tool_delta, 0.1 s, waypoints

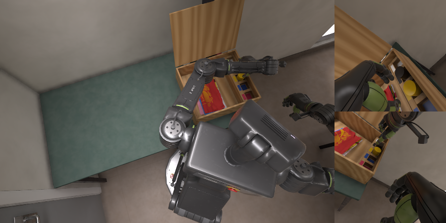R 551 981 350, 0 100 0, -19 0 98, 38, tips 8 6 124, 21 62 125, 4 57 125, -12 58 122, -28 59 109. L 376 1023 579, -20 98 -6, 25 -1 -97, 44, tips 15 -17 125, 23 -76 125, 6 -77 125, -10 -41 66, -21 -39 60. Base. Camera 1194, -3 95 32, 100 3 0

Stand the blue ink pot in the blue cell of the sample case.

R500500500500500500499t500500500i500500500m500500500r500500500l500499500 L500500501500500500501t500500500i500500500m500501500r500500500l499499499 B500500500
